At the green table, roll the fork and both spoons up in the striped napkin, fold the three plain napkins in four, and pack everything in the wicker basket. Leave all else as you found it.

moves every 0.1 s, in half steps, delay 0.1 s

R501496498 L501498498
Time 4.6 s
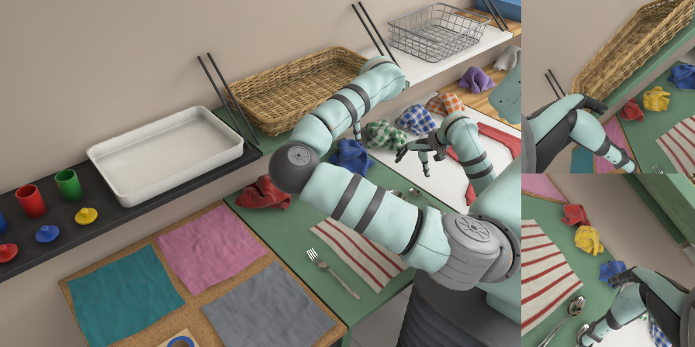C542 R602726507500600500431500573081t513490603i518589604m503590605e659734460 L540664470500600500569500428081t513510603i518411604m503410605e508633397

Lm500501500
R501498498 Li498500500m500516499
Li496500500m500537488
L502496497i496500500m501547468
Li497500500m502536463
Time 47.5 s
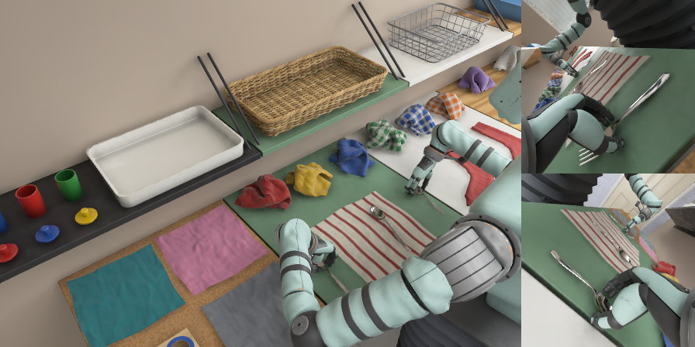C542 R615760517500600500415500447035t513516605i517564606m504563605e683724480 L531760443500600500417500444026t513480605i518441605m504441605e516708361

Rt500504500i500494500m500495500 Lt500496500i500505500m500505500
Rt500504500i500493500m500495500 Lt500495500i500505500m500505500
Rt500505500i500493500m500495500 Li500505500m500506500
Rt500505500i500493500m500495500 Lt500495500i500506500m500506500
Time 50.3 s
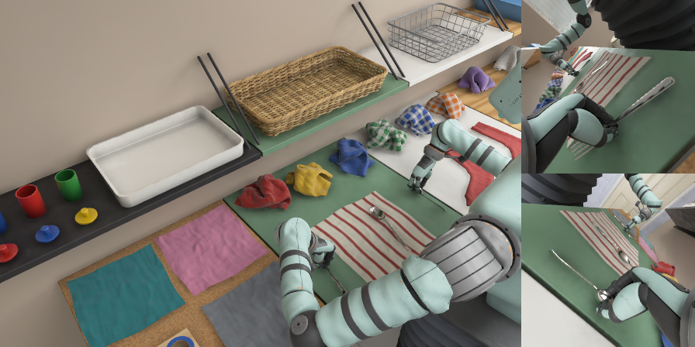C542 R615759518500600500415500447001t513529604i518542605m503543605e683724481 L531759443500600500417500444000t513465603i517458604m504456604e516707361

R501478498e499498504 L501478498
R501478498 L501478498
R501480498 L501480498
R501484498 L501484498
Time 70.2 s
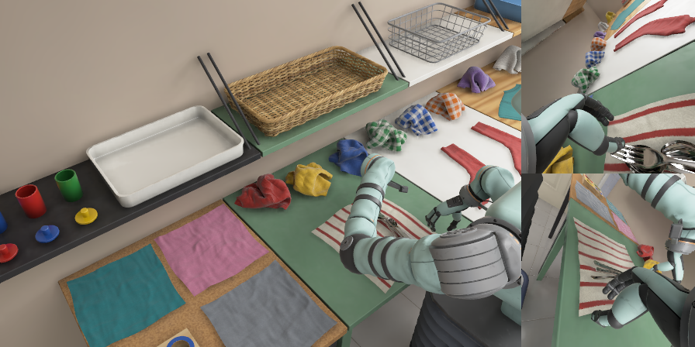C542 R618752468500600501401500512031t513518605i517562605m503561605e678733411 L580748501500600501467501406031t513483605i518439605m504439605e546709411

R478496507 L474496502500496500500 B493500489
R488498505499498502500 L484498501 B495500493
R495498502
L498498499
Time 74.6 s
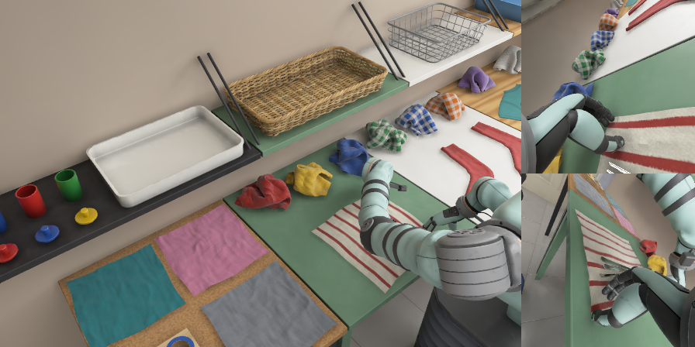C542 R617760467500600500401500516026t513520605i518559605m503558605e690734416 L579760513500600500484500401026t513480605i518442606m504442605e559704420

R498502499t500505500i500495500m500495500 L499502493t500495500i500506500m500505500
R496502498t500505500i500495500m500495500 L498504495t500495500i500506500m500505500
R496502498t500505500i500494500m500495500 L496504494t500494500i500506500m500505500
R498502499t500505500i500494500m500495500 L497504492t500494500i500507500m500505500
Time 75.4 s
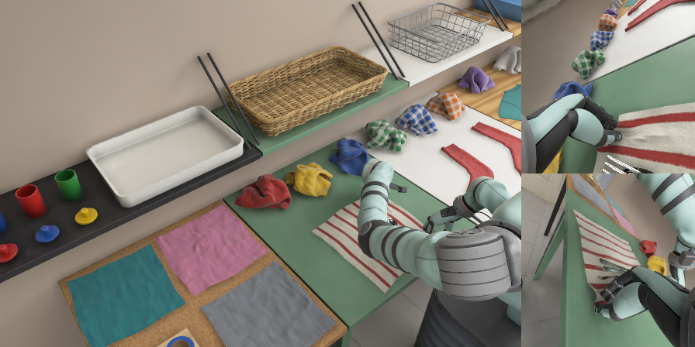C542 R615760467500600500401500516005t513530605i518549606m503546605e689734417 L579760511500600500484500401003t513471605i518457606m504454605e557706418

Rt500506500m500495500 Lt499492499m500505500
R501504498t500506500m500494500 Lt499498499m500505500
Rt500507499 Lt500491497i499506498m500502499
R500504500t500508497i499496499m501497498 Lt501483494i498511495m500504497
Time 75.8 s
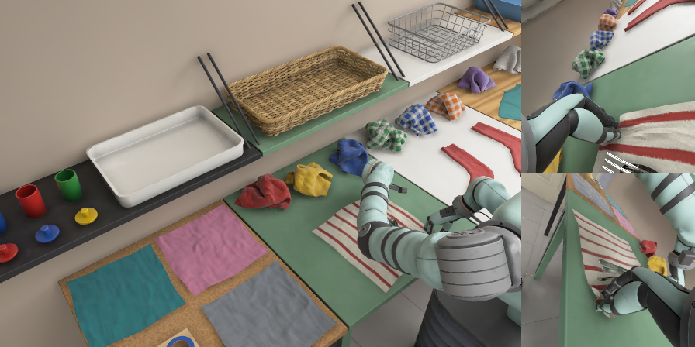C542 R614760467500600500401500516000t513534606i518548605m503542606e688734417 L579760511500600500484500401000t513469606i519458605m504459606e557706418

Rt501516494i499490497m501495497 Lt502475490i497515493m500505496
Rt502525490i499485495m501491495 Lt502474489m501506496
Rt502526489i499485494m501490495 L498502499m501505497
Rt502525490
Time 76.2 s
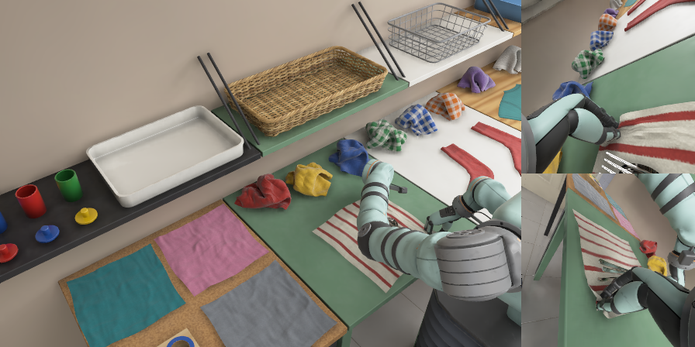C542 R614760467500600501401500516000t513535605i518546605m502541606e688734417 L579760510500600500484500401000t513469605i519459605m503461604e557706418

hold
R499502497
R499500497t502525489e509500509 L498498499
R499494497e514500518 L496492498
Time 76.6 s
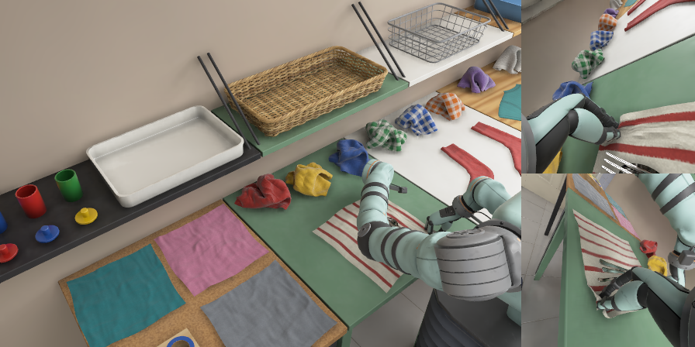C542 R614760467500600500401500516000t513536606i519546605m502540605e688734417 L579760511500600500484500401000t513468605i519459605m504460604e557706418

R499488497e514500518 L496486498
R498482495e509500518 L497480496
R497480492e507500517 L495478496
R494480490e505500518 L494480495
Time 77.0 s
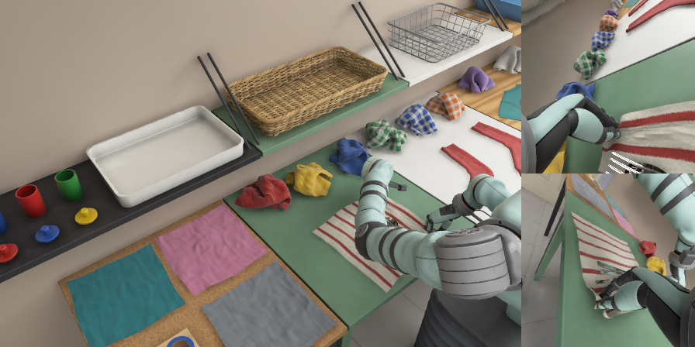C542 R614757466500600500401500516000t513536606i519546605m502540605e691734422 L578757510500600500484500401000t513468605i519459605m504460604e555706417

R492482489e502500519 L492482494
R490484489e500502518 L490484493
R490484489e500502518 L490484493
R490486489e501500516 L488488492
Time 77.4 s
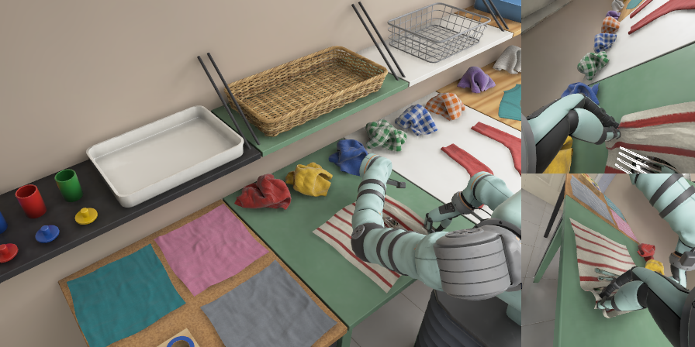C542 R612754465500600500401500516000t513536606i519546605m502540606e692734424 L576754510500600500484500401000t513468605i519459605m504460604e553706416

R494490490e503500517 L492490494
R496494494m503491496e504500515 L495492496
L499496497
hold
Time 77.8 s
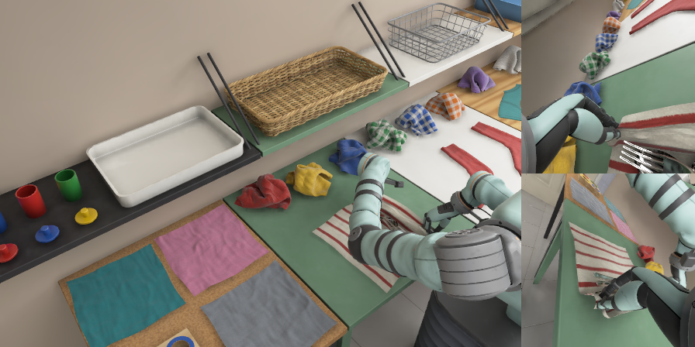C542 R610753463500600500401500516000t513536606i519546605m502540606e693734428 L575753509500600500484500401000t513468605i519459605m504460604e551706415

hold
hold
R498498495501500498500e500500509 L497494496503500499500
R496496494503500495500e500500518 L495492496504500497500
R493494492506500492500e490502522 L492492494505500494500
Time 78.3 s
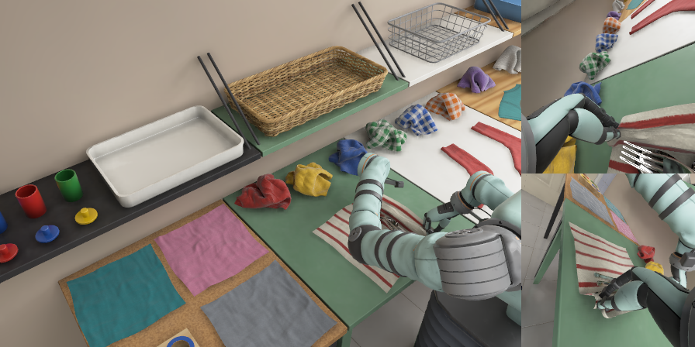C542 R610753463501600501401501516000t513536606i519546605m502540606e693734430 L574752508501600501484501401000t513468605i519459605m504460604e551706414

R487492489508500488500e481504522 L488488492506500492500
R484490488510500485500e473504529 L485488490508500488500
R482490487513500482500e468502534 L481488489511500487500
R480494486513500482500e466500534 L482490487511500487500
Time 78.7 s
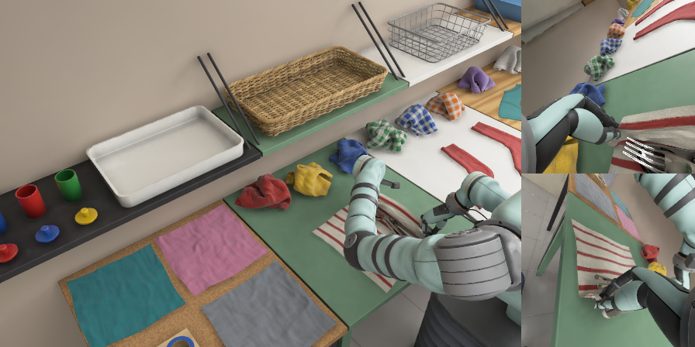C542 R608751462509599506402508516000t513536606i519546605m502540606e689735434 L573751507507600505484506401000t513468605i519459605m504460604e548708411

R481496484513500482500e463500531 L480492486511500487500
R480496481513500482500e458500526 L480494486509500486500
R479496483513500482500e454498522 L478496485510500485500
R477498482511500481500e452498517 L478496485511500486500
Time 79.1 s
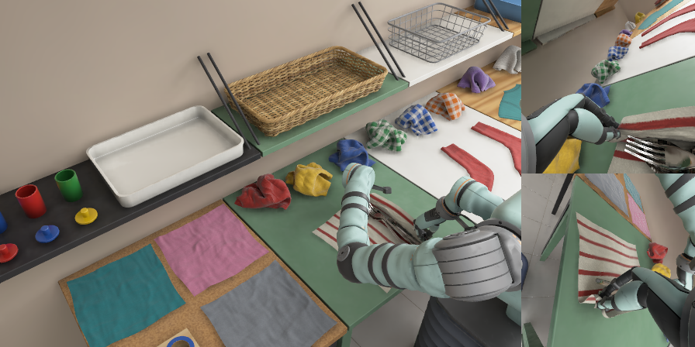C542 R603751459525595518404522518000t513536605i519546605m502540606e679735441 L568750505518598513485515402000t513468605i519459605m504460604e543711404

R477500482513500482500e450496511 L477498482511500487500
R477498482513500482500e451498496 L479498483511500486500
R479498483513500482500 L480496486511500486500
R482500482513500482500 L482500487509500486500
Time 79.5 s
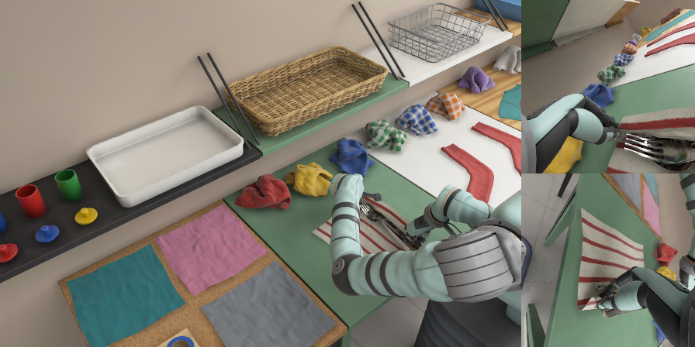C542 R599751456538588527408533521000t513536605i519546605m502540606e668734441 L564749502528594521487525404000t513468605i519459605m504460604e540714397

R482502482512500484500 L484502488509500486500
R483504485512500484500e461494492 L484504488510500489500
R484508488513500482500e462492504 L486506489510500489500
R487510489511500483500e469492505 L486508491508500488500
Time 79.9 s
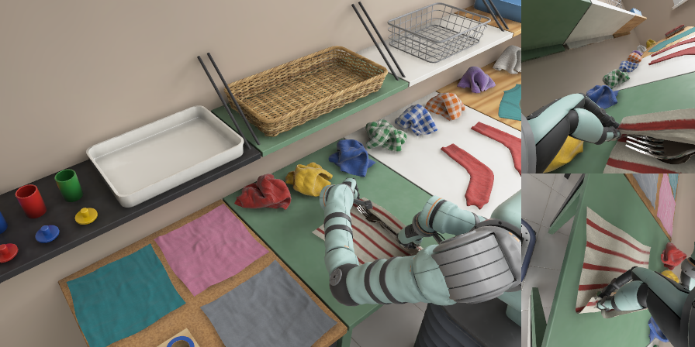C542 R595752453550579536413543525000t513536605i519546605m502540606e659733438 L560750499537589527490533406000t513468605i519459605m504461604e539716393

R489510490509500486500e475492501 L490508493507498490500
R495506493506500492500e483494503 L494504495505498494500
R498502495504500495500e490498506 L497502496504500497500
hold
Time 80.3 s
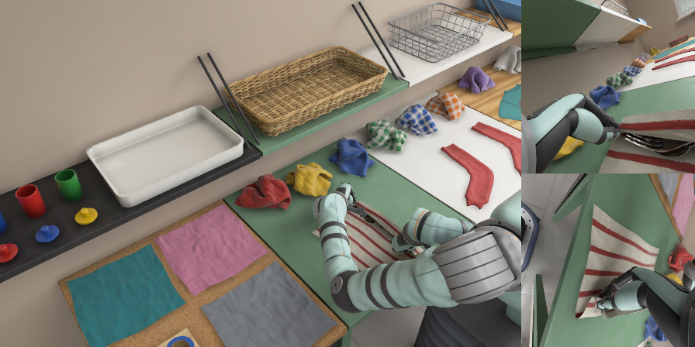C542 R593754452557572541418549528000t513536605i519546605m502540606e655732438 L558752498542585531493537407000t513468605i519459605m504461604e540717391

L503498499500500500500
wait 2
L500496500
Lt502479492i497511495m500502498
Lt501494497i499498500m500492501
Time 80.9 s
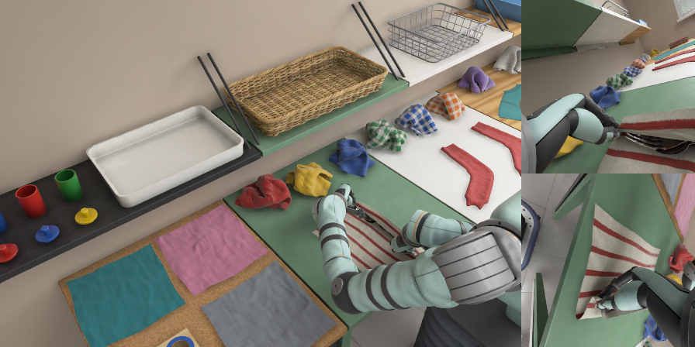C542 R592754452557571541418550528000t513536605i519546605m502540606e655732439 L558753498543585531493538408000t513468605i519459605m504460604e540717391

Lt500509499i498484501m500483501
Lt501517500i497479501m500479502
Lt501519500i498480499m500485500
Lt500510500i499490499m500493500
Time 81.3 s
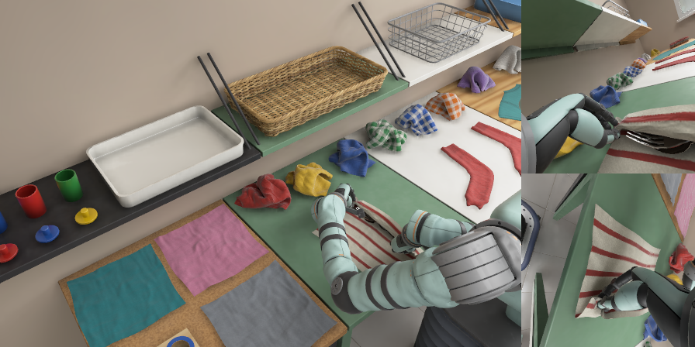C542 R592754452557571541418550528000t514536605i519546606m502539606e655732439 L558753498543585531493538408020t513476604i519444606m504443606e540717391

Li499497500
hold
Li500501500
Lt500499500
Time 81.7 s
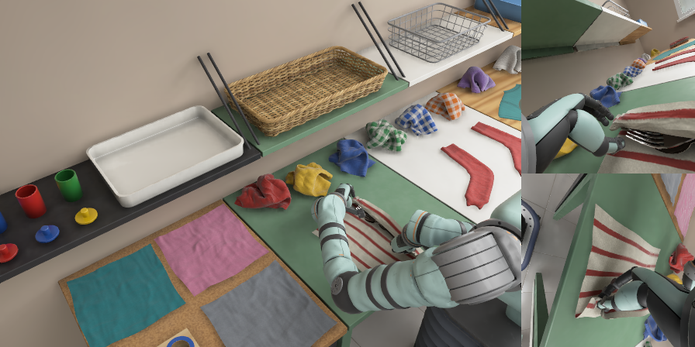C542 R592754452557571541418550528000t514536605i519546606m502539606e655732439 L558753498543585531493538408032t513483604i518438606m504439605e540717391

hold
hold
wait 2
L504496500
hold
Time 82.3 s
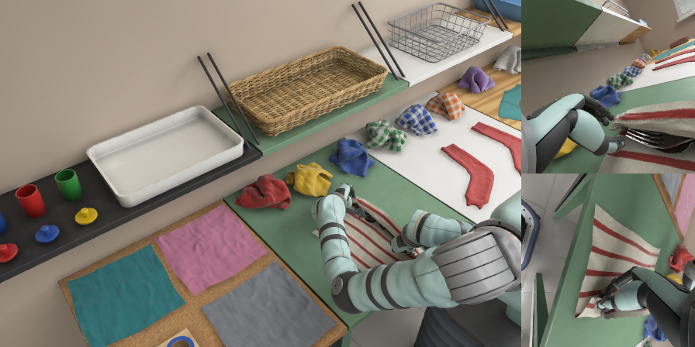C542 R592754452557571541418550528000t514536605i519546605m502539606e655732439 L558753498543585531493538408031t513482604i518439605m504439605e540717391

hold
hold
L497494496499500502500
L491488496498500504500
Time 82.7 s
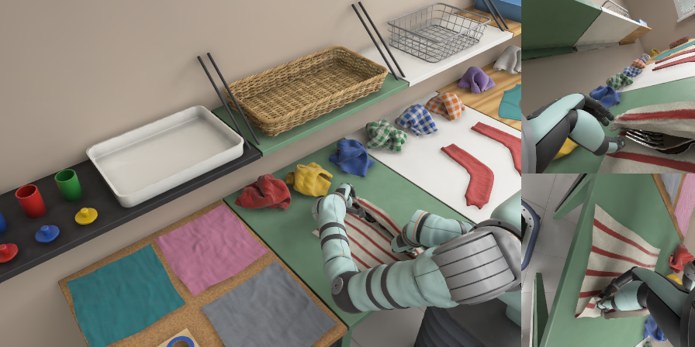C542 R592754452557571541418550528000t514536605i519546605m502539606e655732439 L558752498543585531492538408031t513482604i518439605m504439605e540717391

L484480492496500505500
L477476489494500508500
L475474483492500512500
L479472479491500514500
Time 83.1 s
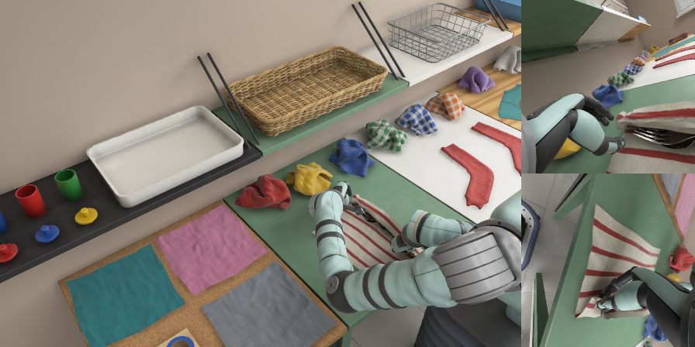C542 R592754452557571541418550528000t514536605i519546605m502539606e655732439 L554749496538588528491534406031t513482604i518439605m504439605e535714390

L482472478489500514500
L480472477489500514500
L480474477489500514500
L484476479489500514500
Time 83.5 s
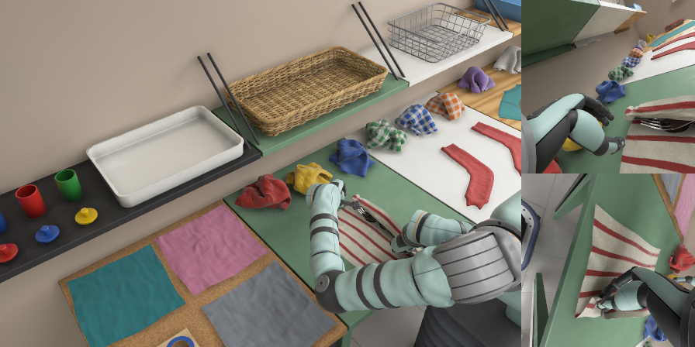C542 R592754452557571541418550528000t514536605i519546605m502539606e655732439 L548744491528594521488525404031t513482604i518439605m504439605e528710387

L488482483492500512500
L494488488497502507500
L499492493498502504500
hold
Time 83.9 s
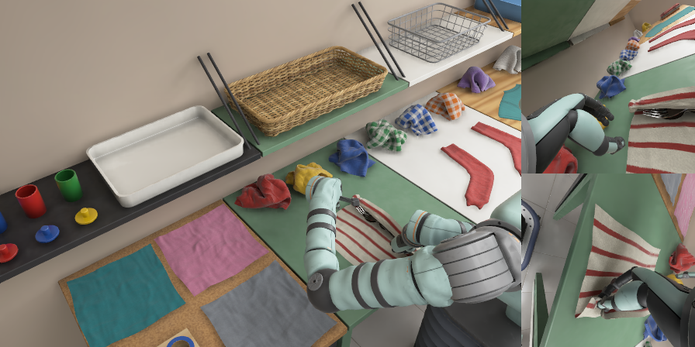C542 R592754452557571541418550528000t514536605i519546605m502539606e655732439 L545741488521596516486519403031t513482604i518439605m504439605e526708386

hold
Rt502524490
Rt501515494i498492496m502498497
Rt500497498i499504499m501511499
Rt499484499i499513500m500516500
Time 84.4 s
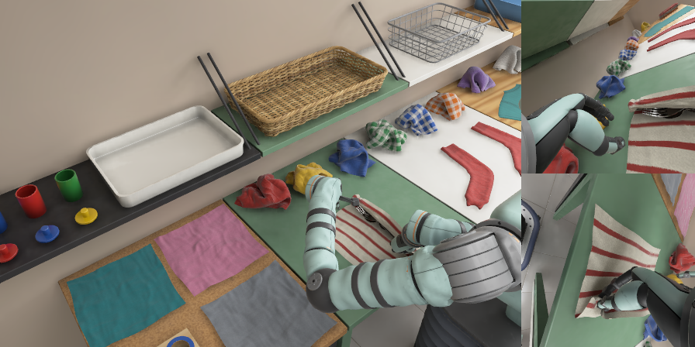C542 R592754452557571541418550528000t514537605i519547605m503540606e655732439 L545741488521597516486519403031t513482604i518439605m504439605e526707386

Rt499481499i499513500m501518500
Rt499484500m501513500
Rt500493500i500504500
Rm500502500
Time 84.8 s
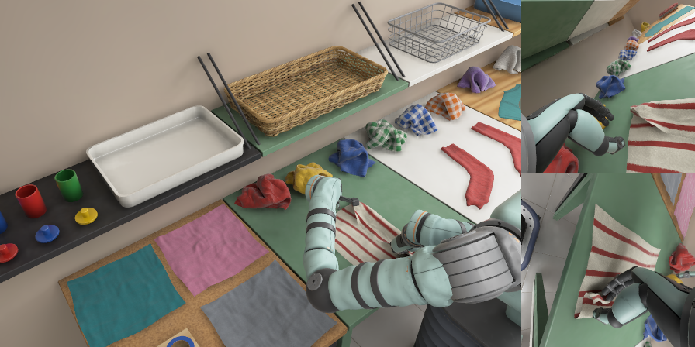C542 R592754452557571541418550528028t513519604i517560605m504559605e655732439 L545741488521597516486519403031t513482604i518439605m504439605e526707386

hold
hold
hold
hold
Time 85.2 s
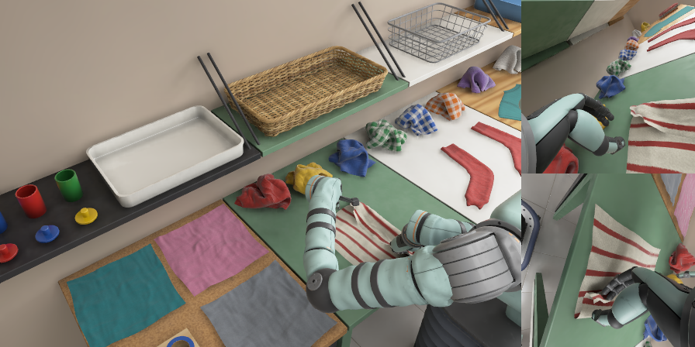C542 R592754452557571541418550528028t513519604i518560605m503560605e655732439 L545741488521597516486519403031t513482604i518439605m504439605e526707386

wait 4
R503498499
hold
hold
R500490496497500501500
R496482489496500505500e495498502
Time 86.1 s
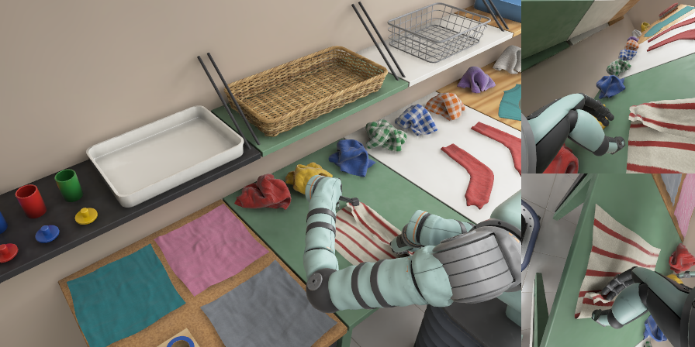C542 R592754451557571541418550528028t513519604i518560605m503560605e655732438 L545741488521597516486519403031t513482604i518439605m504439605e526707386

R494474486493500510500e496496509
R494466486490498515500e499498511
R503462493486498520500e510500520
R512464503481498522500e523504527
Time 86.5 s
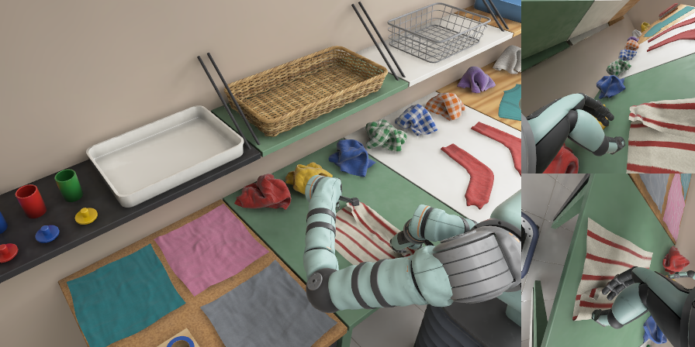C542 R591748448550578537413544524028t513519604i518560605m503560605e655732441 L545741488521597516486519403031t513482604i518439605m504439605e526707386

R516468512480496524500
R522472515481496522500
R523478518481496522500
R524486518481496522500e555494565
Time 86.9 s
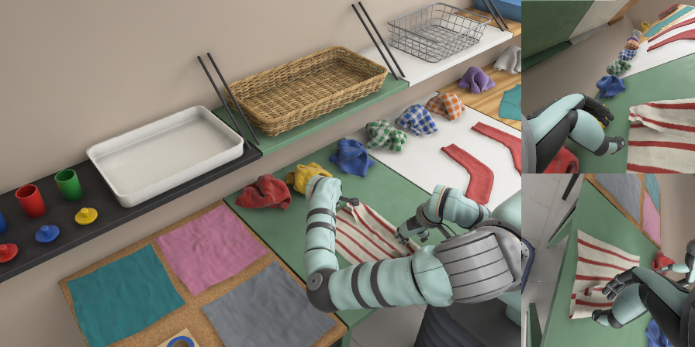C542 R594742451534591525406531516028t513519604i518560605m503560605e663732448 L545741488521597516486519403031t513482604i518439605m504439605e526707386

R527490522481494522500
R527494526481492522500
R528496529482490523500
R532496531482490523500
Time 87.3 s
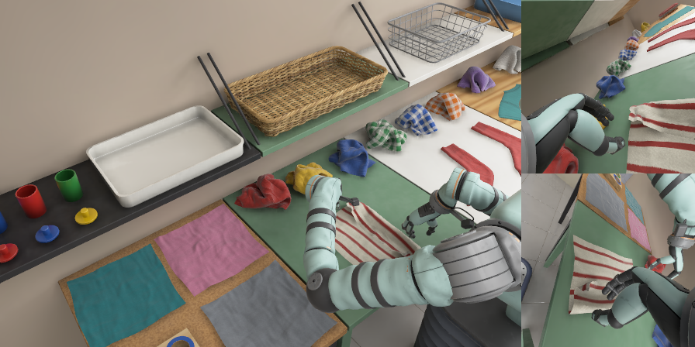C542 R599741456517598512402516507028t513519604i518560605m503560605e679730460 L545741488521597516486519403031t513482604i518439605m504439605e526707386

R530496530484492519500
R527496526485492517500
R519498520489494513500
R512498512497498507500
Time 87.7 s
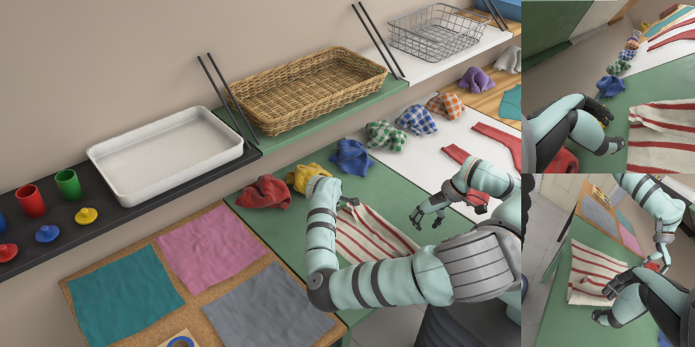C542 R604741461503600502400503500028t513519604i518560605m503560605e691727463 L546741488521597516486519403031t513482604i518439605m504439605e526707386

R505498504498500504500
hold
R501498498
hold
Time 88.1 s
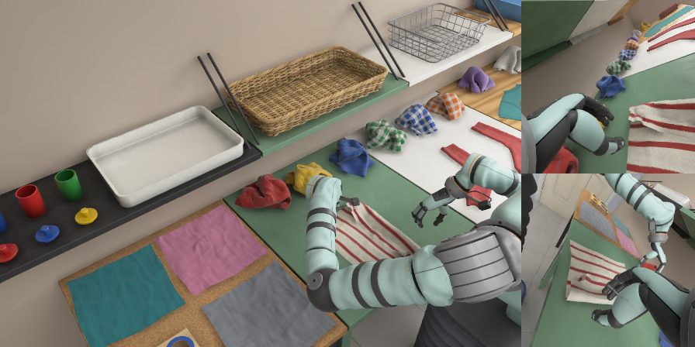C542 R605741463500600500400500499028t513519604i518560605m503560605e695726463 L545741488521597516486519403031t513482604i518439605m504439605e526707386

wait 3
R500498496
hold
R501498498
hold
hold
R496498503t500502500i500499500 L495498491499500502500t500499500i500502500m500501500
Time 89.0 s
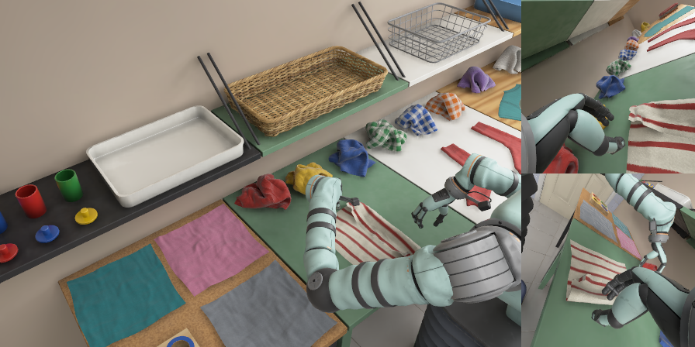C542 R605741463500600500400500499028t513519604i518560605m503560605e695726462 L545741488521597516486519403031t513482604i518439605m504439605e526707386

R491498509500502500500t500509498i500495499m500497499 L489496481496500505500t500495499i500503499m500502499
R481496520500504500500t500502500i500499500m500499500 L481496466494500508500t500499500i500501500m500502500
R471496528500506500500t500508498i500495499m500497499 L473496451493500510500t500498500i500501500m500501500
R464498534500508500500t500498501i500500501m500499501 L469496440492500512500t500491498i500506499m500503499
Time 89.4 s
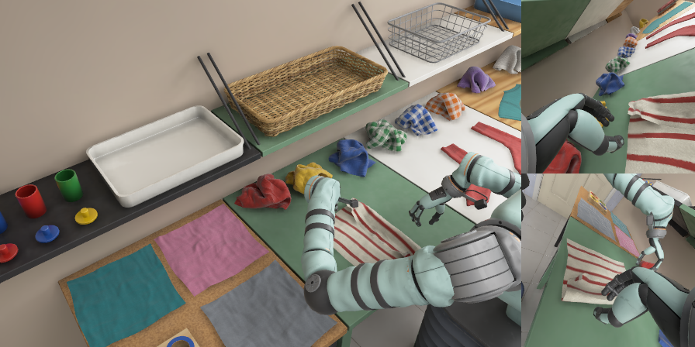C542 R603741465500600500400500500021t513524604i518557605m503558605e693726464 L543741484517598513485516402026t513480604i518441605m504441605e524706383

R462496537500508500500t500504500i500497500m500499500 L470498432489500514500t500501500i500500501m499500500
R462496537502508501500t500496501i500501500 L479498434488500516500t500495499i500503499m500503499
R462496537502508501500i500501500 L489496439489500514500t500503502i500499501m500501501
R461496535502508501500 L503496448489500513500t500497500i500503499m500501500
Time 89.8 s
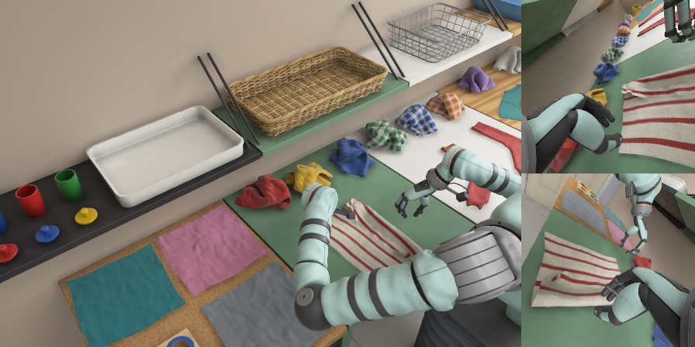C542 R594741474500600499400500506018t513525604i518555605m503557605e684725468 L536741470507600506484507402022t513477603i518443605m503442605e518703372

R459498534502508501500e456498508 L515498454493500510500t500502501i500499501m500500501
R454500527 L525502452496500505500
R447500519500504500500 L532504449
R438500512 L540506446
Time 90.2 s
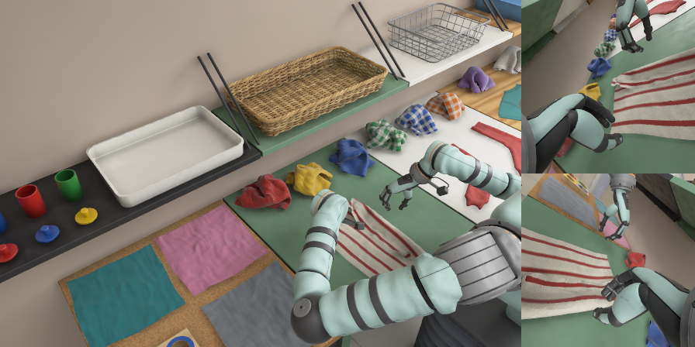C542 R583741482500600500401501511022t513522604i518557605m503557605e672723472 L539741457500600501484500401022t513477604i518443606m503443605e517702362

R431502504501502503500 L543510443
R428506498501502503500 L547512440
R427506496502504501500 L548514441
R427506491e438474508 L549514444
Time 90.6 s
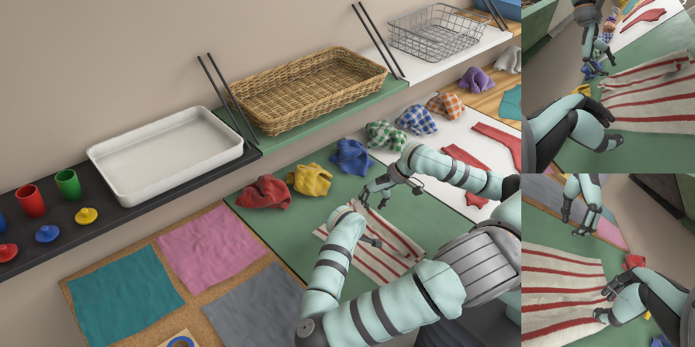C542 R569743483500600499401500513022t513522604i518557605m503557605e661722472 L547744446499600501484500401022t513478604i518443606m503443606e518704354

R428510488499502502500e445462522 L548516447
R433510487499502502500e449458527 L542516454
R438512486501502503500e448456524 L542516460
R438518481e446456516 L545516466
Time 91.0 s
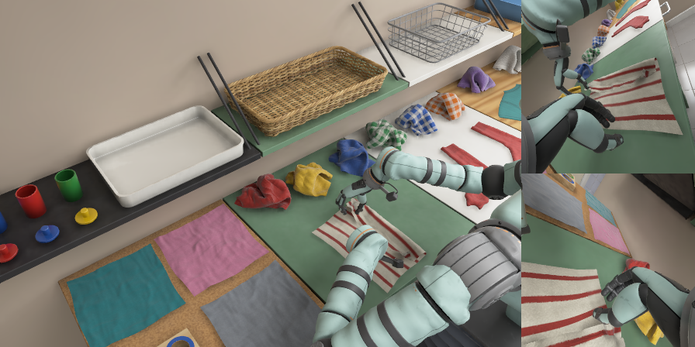C542 R551746480501600500401501515022t513522604i518557605m503557605e645712477 L558748433500600500484500401022t513478604i518443606m503443606e524708343

R437522478e442464496 L549518473
R442528478e441478476 L547522481
R448534479e445484467 L544524488
R465536485 L532528493
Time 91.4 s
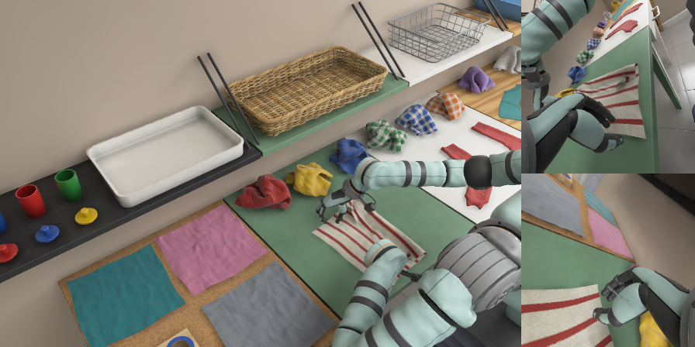C542 R537752476500600500401500516022t513522604i518557605m503557605e632706473 L568753428500600500484500401022t513478604i518443606m503443606e531714340

R482534491 L518530495
R494528495 L510526498
R499518497 L504518500
R501508498
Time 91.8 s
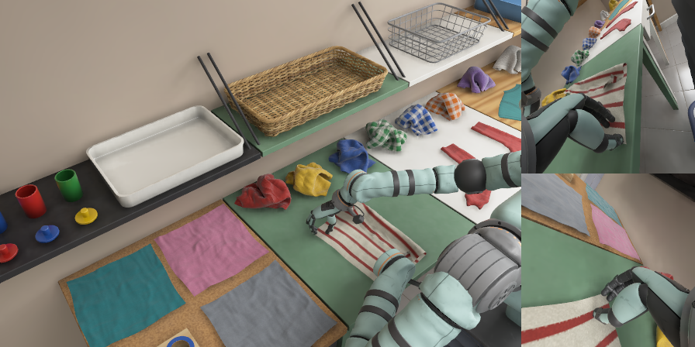C542 R533759475500600500401500516022t513522604i518557605m503557605e629705470 L571759427500600500484500401022t513478604i518443606m503443606e534717339

hold
Lt500501500
Ri500501500
L502500501
hold
L501502498m500499500
Li500499499
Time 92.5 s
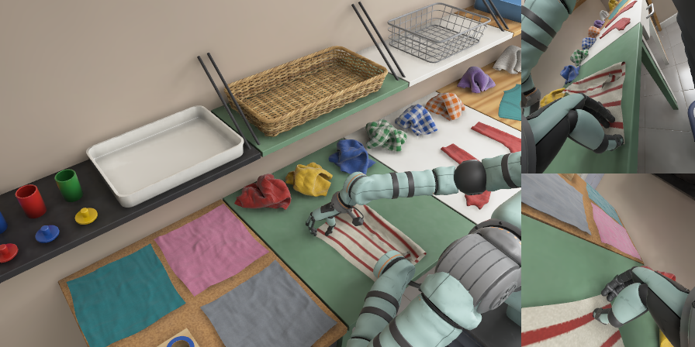C542 R533760474500600500401500516023t513522604i518557605m503557605e628705469 L572760428500600500484500401022t513478604i518443606m503443605e535717339

Lt499501500
Ri500501501
L502500501
Rt500500501i500502501 Li500500501
R504502500i500502500 Lt500499500i500499501
L501502498t501492498i500503499m500502499
Lt501486497i500508498m500505499
R502502501t500499500 Lt501487497
